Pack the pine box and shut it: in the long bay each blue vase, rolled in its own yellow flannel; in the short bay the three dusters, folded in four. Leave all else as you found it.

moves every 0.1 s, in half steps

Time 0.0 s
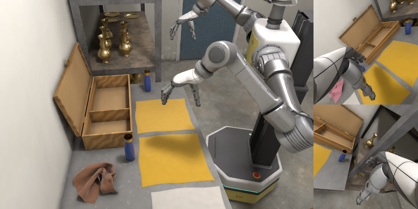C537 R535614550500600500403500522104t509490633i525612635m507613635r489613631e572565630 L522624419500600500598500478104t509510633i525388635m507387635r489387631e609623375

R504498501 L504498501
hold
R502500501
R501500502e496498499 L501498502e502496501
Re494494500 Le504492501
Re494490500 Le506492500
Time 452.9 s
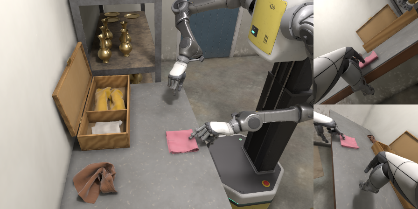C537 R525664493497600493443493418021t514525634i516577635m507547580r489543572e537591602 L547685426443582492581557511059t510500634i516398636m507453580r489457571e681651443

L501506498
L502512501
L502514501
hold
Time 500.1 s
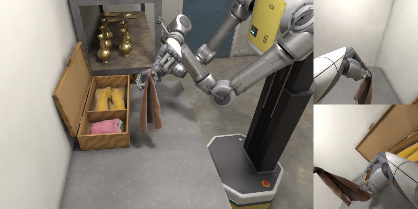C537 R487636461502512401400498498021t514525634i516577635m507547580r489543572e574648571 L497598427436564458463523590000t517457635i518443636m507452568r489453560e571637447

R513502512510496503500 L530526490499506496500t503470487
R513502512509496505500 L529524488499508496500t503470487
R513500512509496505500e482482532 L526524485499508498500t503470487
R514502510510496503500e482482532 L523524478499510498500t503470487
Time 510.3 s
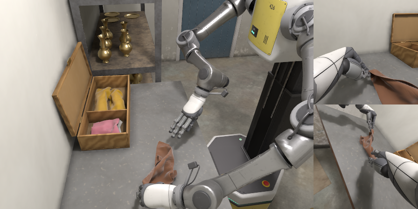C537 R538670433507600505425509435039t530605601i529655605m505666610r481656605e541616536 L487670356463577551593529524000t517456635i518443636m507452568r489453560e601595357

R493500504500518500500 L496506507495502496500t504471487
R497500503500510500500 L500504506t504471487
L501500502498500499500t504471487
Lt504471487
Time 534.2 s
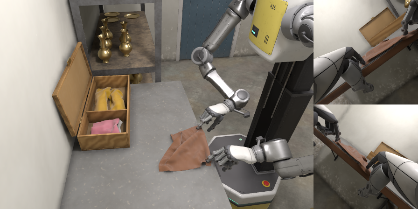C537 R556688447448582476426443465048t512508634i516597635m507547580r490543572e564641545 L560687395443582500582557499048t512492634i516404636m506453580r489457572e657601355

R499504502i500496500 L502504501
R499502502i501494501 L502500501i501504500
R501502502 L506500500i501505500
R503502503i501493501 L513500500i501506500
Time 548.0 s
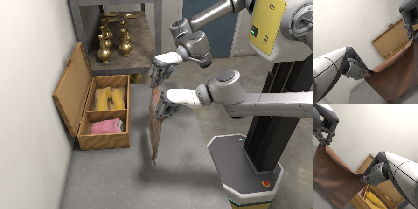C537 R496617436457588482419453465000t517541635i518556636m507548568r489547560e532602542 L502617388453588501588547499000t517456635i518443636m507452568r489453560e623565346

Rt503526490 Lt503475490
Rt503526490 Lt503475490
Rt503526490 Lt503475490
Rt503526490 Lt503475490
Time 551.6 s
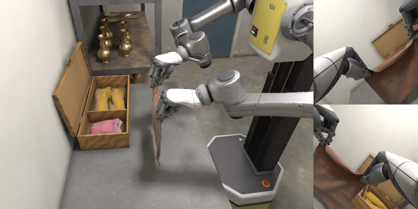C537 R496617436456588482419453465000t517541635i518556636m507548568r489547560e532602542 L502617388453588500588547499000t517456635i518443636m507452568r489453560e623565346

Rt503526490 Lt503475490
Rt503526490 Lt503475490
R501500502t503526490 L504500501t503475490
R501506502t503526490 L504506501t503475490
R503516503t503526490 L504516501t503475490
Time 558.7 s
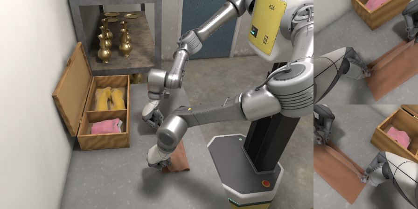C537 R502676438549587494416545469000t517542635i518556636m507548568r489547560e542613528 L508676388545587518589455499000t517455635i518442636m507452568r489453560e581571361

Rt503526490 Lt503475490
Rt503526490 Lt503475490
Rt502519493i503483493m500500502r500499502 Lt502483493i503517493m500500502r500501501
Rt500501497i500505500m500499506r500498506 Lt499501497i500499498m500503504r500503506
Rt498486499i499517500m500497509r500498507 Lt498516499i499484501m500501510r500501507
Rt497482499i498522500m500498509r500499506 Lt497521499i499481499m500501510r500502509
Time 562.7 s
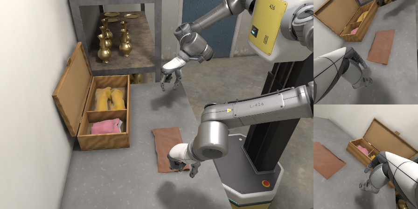C537 R513646474494599491405491471022t514524634i516577636m507547580r489543572e540618573 L523658367514599495578486439021t514475634i517423635m507454580r489456571e608558349

hold
R501498502500500500500
hold
L501498502
Lt501493501i500492500m500498504r500500502
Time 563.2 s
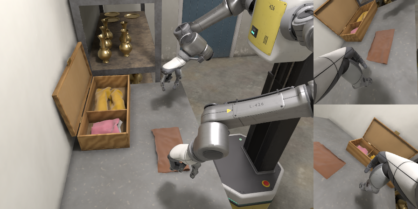C537 R513645474494599491405491471022t514524634i516577636m507547580r489543572e540618573 L523658366514599495578486439021t514475634i517423635m507453581r489456571e608557349

Lt505470497i501466497m498488534r500501517
Lt510444486i506438482m496442555r497473551
Lt514430469i509438474m498394532r493418551
Li509460476m500394495r493394521
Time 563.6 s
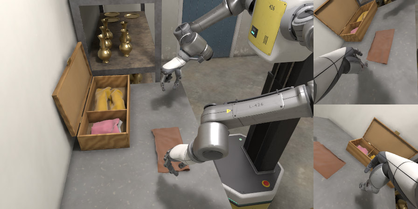C537 R513646474494599491405491471022t514524634i516577636m507547580r489543572e540618573 L523658366514599495578486439026t523425624i521366622m503401637r486432622e607557349

Lt507471477i507481485r495416488
Lt502490490i504492492m501478483
Lt501496495i502495495m500494494r500489491
Lr500493493
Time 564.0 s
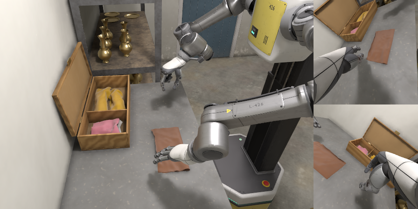C537 R513646474494599491405491471022t514524634i516577636m507547580r489543572e540618573 L523658366514599495578486439040t530396602i528346605m505335610r481347610e607557349

L502498501500504500500t500499499
L502498501499508502500
L501500498501516502500
L501504496501522502500
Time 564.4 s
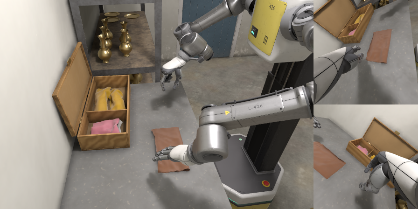C537 R513646474494599491405491471022t514524634i516577636m507547580r489543572e540618573 L523659366513599495574487434040t530396601i528345605m505334610r481344605e607559349

L498512493501528502500
L498518493501534504500
L497522495501534504500
L497528497499534504500
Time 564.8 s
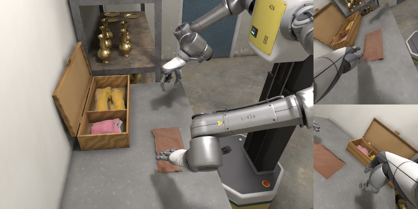C537 R513646474494599491405491471022t514524634i516577636m507547580r489543572e540618573 L521663364508599493555490417040t530396601i528345605m504334610r481344605e604565350

L496532499499534504500
L496536499501534504500
L496538501501534504500
L497542503499532502500
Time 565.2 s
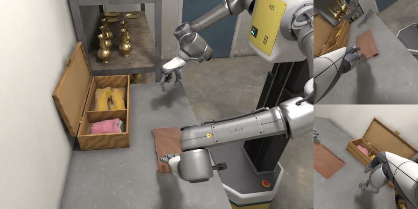C537 R513646474494599491405491471022t514524634i516577636m507547580r489543572e540618573 L520672363503600492532492406040t530396601i528345605m504334610r481344605e598574352

L495544503499526502500e461544524
L495542503499518502500e466538523
L497534503498510499500e471530520
L499522502498506499500
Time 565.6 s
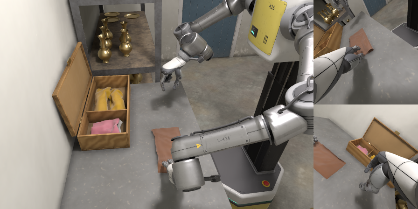C537 R513646474494599491405491471022t514524634i516577636m507547580r489543572e540617573 L519680364502600492520492402040t530396601i528345605m504334610r481344605e592581356

L501508502
hold
hold
hold
hold
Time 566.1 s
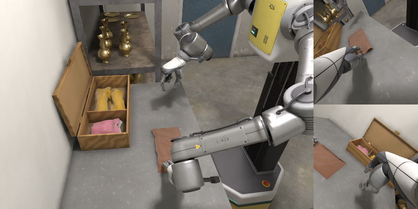C537 R513646474494599491405491471022t514524634i516577636m507547580r489543572e540617573 L519682364502600491519491402040t530396601i528345605m504334610r481344605e591582357

L501502502
L501504502
L501504502
L502502501
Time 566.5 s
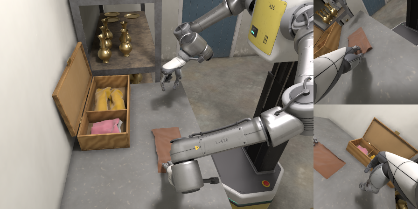C537 R513646474494599491405491471022t514524634i516577636m507547580r489543572e540617573 L519683364502600492519491402040t530396601i528345605m504334610r481344605e591583357

hold
L504498501
L515498500500494500500
L526498495500490500500
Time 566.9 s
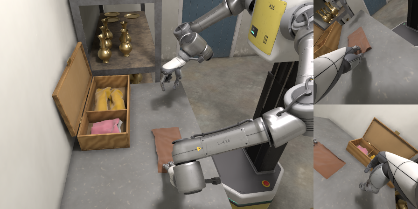C537 R513646474494599491405491471022t514524634i516577636m507547580r489543572e540617573 L521683363502600492522491403040t530396601i528345605m504334610r481344605e592583357

L538498493499486502500
L542498494499484502500
L545498495500484500500
L549500498500484500500
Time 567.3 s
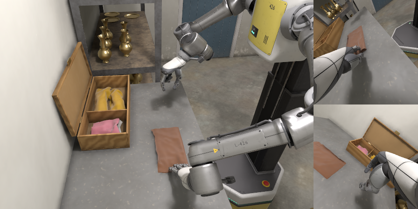C537 R513646474494599491405491471022t514524634i516577636m507547580r489543572e540617573 L529684361503600491533491406040t530396601i528345605m504334610r481344605e601579352

R501500502 L552500501500482500500
L556500502500480500500
L556500507500478500500
L557500511502478501500m501501501
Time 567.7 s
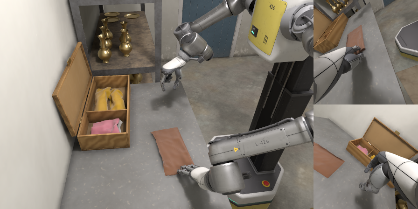C537 R513646474494599491405491471022t514524634i516577636m507547580r489543572e540618573 L541684362504600492548491413040t530396601i528345605m504333609r481344605e611574348

L560500514502478501500m501501502
L559500518500478500500
L560500524498476499500
L558500530500474500500m501502503
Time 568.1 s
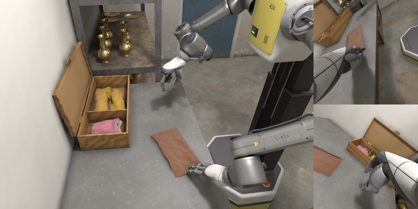C537 R513646474494599491405491471022t514524634i516577636m507547580r489543572e540617573 L553684366505600493563491422041t530396601i528345605m504332608r481344605e621567346

L557500534500474500500m501503504
L556500536499474498500
L546496547508464494500m501502502
L518484551506474502500
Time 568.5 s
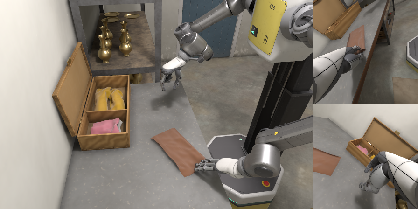C537 R513646474494599491405491471022t514524634i516577636m507547580r489543572e540617573 L563684375508600499578493438040t530396601i528345604m505334610r481344605e626560346

L531502530495492503500m501501501
L533510510m500501500
Lm499500500
Lm500502502
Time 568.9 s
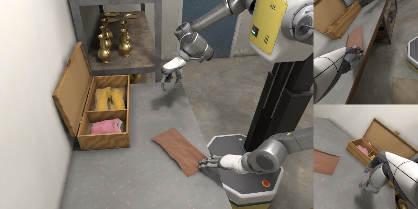C537 R514646474494599491405491471022t514524634i516577636m507547580r489543572e540617573 L567684377507600496579492439040t530396601i528345604m505333609r481343605e637566345

hold
Lm499502502
L504500501498502499500m499502502
L503500503496502499500
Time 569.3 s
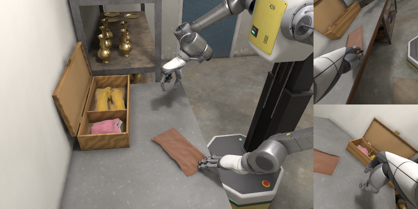C537 R513646474494599491405491471022t514524634i516577636m507547580r489543572e540617573 L566685377506600495579492439040t530396601i528345604m505333609r481343605e637566345

L502500507m499502503
Lm500503503
L504500507499498498500m500503504
L511500514499496498500m501503504
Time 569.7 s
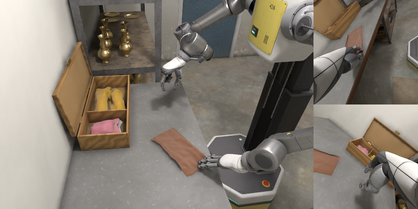C537 R513646474494599491405491471022t514524634i516577636m507547580r489543572e540617573 L567684378506600495579492439040t530396601i528345604m503333609r481343605e638567345

L519502520499492498500m501503504
L523502526498490499500
L524502530498490499500m502504505
L526502533499488498500m503505505
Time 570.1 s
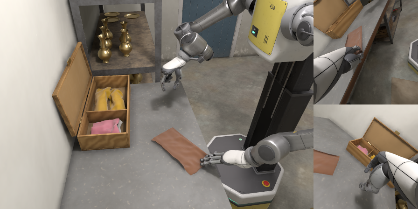C537 R513646474494599491405491471022t514524634i516577636m507547580r489543572e540617573 L571685383506600495583492445041t530396601i528345604m503333609r481343605e646572346

L524502537499486498500
L524502539499486498500m503505505
L525502541499486498500m503505505
L524502545499486498500
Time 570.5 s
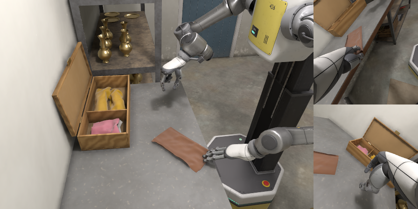C537 R513646474494599491405491471022t514524634i516577636m507547580r489543572e540617573 L575685391507600496589492455040t530396601i528345604m504334609r481343605e655579348

L521502548499484498500m503505505
L518502551499482498500
L517502553499482498500m502504505
L515502555499484498500m502504505
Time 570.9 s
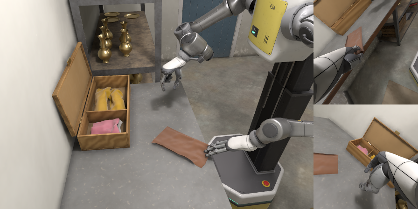C537 R513646474494599491405491471022t514524634i516577636m507547580r489543572e540617573 L578685401507600497594493467040t530396601i528345604m505334610r481343605e664591353

L512502556499484496500
L508502555499482496500
L506504556499482498500
L506504556499484498500
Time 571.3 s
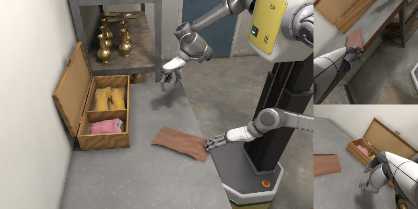C537 R513646474494599491405491471022t514524634i516577636m507547580r489543572e540617573 L579685412507600498598493480040t530396601i528345604m505334610r481343605e670605360

L504502556499484496500
L502502555499484496500
L502504555499484496500
L500504554499484496500
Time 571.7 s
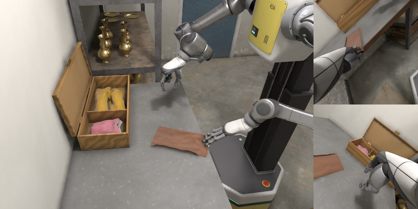C537 R513646474494599491405491471022t514524634i516577636m507547580r489543572e540617573 L579685423507600499600493493040t530396601i528345604m505334610r481343605e672619370

L501502552499484496500m502505506
L499502550499486496500
L498504548499486496500
L499504546501486496500
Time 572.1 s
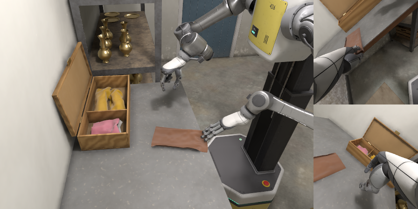C537 R513646474494599491405491471022t514524634i516577636m507547580r489543572e540617573 L579685433507600499600493505040t530396601i528345604m505334610r481343605e672632381

L497504543501488496500
L499502539499490496500
L498502535500490494500
L498504533502492494500m501505505
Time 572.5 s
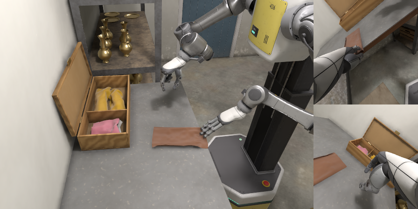C537 R513646474494599491405491471022t514524634i516577636m507547580r489543572e540617573 L578684441507600500599493514040t530396601i528345604m505334610r481343605e670640392

L498504527501494496500
hold
Lm502505505
L503504503
hold
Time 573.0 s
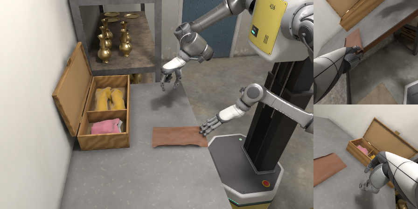C537 R513646474494599491405491471022t514524634i516577636m507547580r489543572e540617573 L577685443507600500598493516040t530396601i528345604m504335610r481343605e670643395

L501496502500500500500
L501488502501500498500
L503480503501502496500
L503470503499502502500m501500501
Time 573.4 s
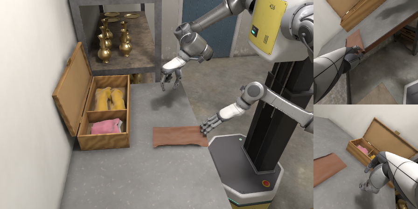C537 R513646474494599491405491471022t514524634i516577636m507547580r489543572e540617573 L577682443507600501599493516038t530396601i528345604m506339615r481343605e669643395

L501462498498504512500m499496497
L495462494497506524500m499496496
L486468490497506530500m498497496
L477474485498506535500m499497496
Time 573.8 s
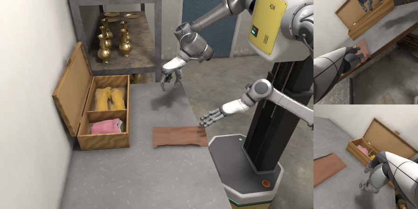C537 R513646474494599491405491471022t514524634i516577636m507547580r489543572e540617573 L574674441489599499599511512039t530396601i528345604m505337614r481343605e674640394

L471480479498506535500m499497496e527472479
L468488476496506532500m500497496e520476481
L467494478498506527500
L477498485499504518500
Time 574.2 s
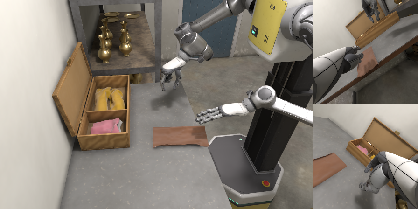C537 R513646474494599491405491471022t514524634i516577636m507547580r489543572e540617573 L566672436468595498595532507039t530396601i528345604m505337614r481343605e679635390

L488498490498502512500
L495498496m500497496
hold
hold
Lm500499498
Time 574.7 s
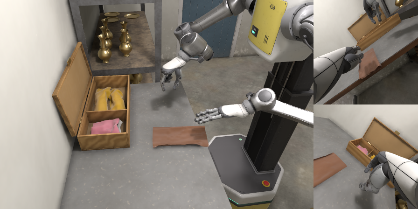C537 R513646474494599491405491471022t514524634i516577636m507547580r489543572e540617573 L565672435465594498593535506039t530396601i528345604m505337614r481343605e680634390

Lt499506506i499504504m500504503
Lt492532526i494515515m499538520r500517514
Lt486570536i491527523m500589509r503566524
Lt482594528i490535524m501603472r507604495
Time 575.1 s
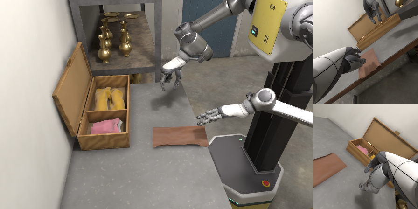C537 R513646474494599491405491471022t514524634i516577636m507547580r489543572e540617573 L565672435465594498593535506039t524424624i523358618m504379636r482365622e680634390

Lt486581510i493525515m503573449r507592453
Li497518508m502529458r509548444
Lt496526495m501506484r504511470
Lm500502492r499501491
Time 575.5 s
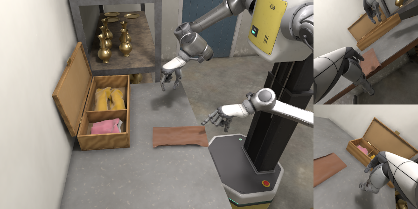C537 R513646474494599491405491471022t514524634i516577636m507547580r489543572e540617573 L565672435465594498593535506068t510504635i517386634m507453586r490457575e680634390

Lt499505499i499507502m500500494r500500496
L499498502499500502500t500498500i499509501
L496498499499500504500t501493501i500511501
L489500497500500508500t501490501i500511500
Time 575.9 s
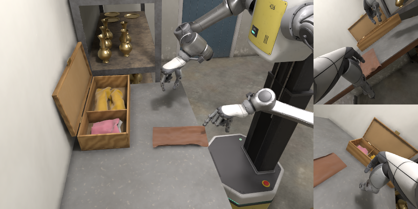C537 R513646474494599491405491471022t514524634i516577636m507547580r489543572e540617573 L564672435464593497593536506066t509507634i516397636m507453580r490457571e680634390

L483504495501500511500t501492500i500510500
L479508494500500515500i500504500
L479512494499500516500t500497499i500504500
L481514492499498516500t501494500
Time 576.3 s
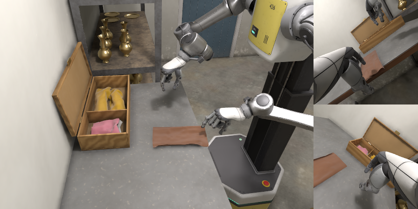C537 R513646474494599491405491471022t514524634i516577636m507547580r489543572e540617573 L560674433455589497589545506053t511498634i516405636m507453580r490457571e682636395

L485518493499498516500t501496500e516516543
L490520497499500518500e523518555
L496524499499500518500t500497500e527518569
L502530501t500499500i500503500e521516563
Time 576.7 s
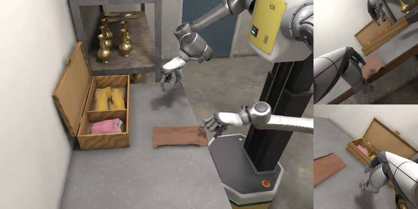C537 R513646474494599491405491471022t514524634i516577636m507547580r489543572e540617573 L556678432444583496582556507048t511494634i516407635m507453580r490457571e686640406

L503532503499500504500t500493500i501509500m500500498r500499498e511512547
L501524502t500500499i500499500m500500501r500499500
L502518501t500499500i500497500m500500501r500500501
hold
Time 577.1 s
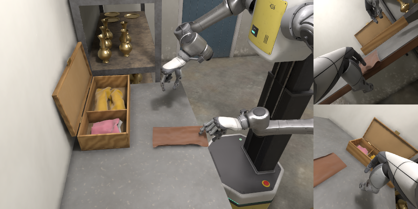C537 R513646474494599491405491471022t514524634i516577636m507547580r489543572e540617573 L557684432443582495582558506044t512491634i516409636m507453580r490456571e688642414

L502502501
hold
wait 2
L502504501
L502512501
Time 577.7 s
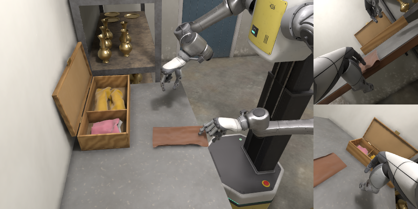C537 R513646474494599491405491471022t514524634i516577636m507547580r489543572e540617573 L557684432443582495582558506045t512491634i516407636m507453580r490457572e688642415

L501516502
L501516502
L502512501
hold
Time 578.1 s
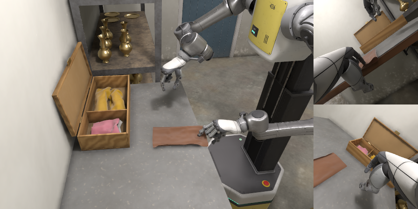C537 R513646474494599491405491471022t514524634i516577636m507547580r489543572e540617573 L557687432442581495581558506046t512491634i516404635m507453580r490457572e689643418

L502504501i500504500
L503502503
L505502506i500505501
L508502507i501506501
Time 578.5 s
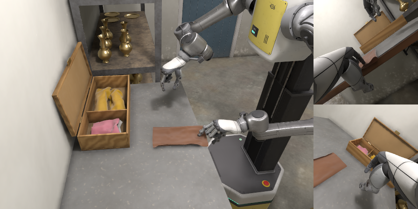C537 R513646474494599491405491471022t514524634i516577636m507547580r489543572e540617573 L557687432442581495581558506047t512491634i515404635m507453580r490457572e689643418

L512502510i501507501
L511502512
L512502510i501508500
L512504510i501509500
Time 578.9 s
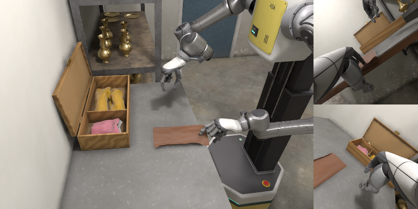C537 R513646474494599491405491471022t514524634i516577636m507547580r489543572e540617573 L559687434442581495581558506046t512491634i516404635m507453580r490457572e690642419

L510504509
L508502507i502509500
Li502510500
hold
